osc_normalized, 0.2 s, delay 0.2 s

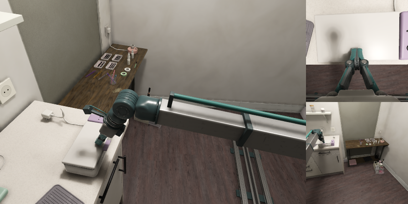R 1059 26 998, 45 2 -89, 3 -100 0, 0. Base. Camera 817 466 1598, 10 -77 -64, -98 -19 8

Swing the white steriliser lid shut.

[-0.006, -0.001, 0.073, -0.006, 0.002, 0.000, 1.00, 0.000, 0.000, 0.000]
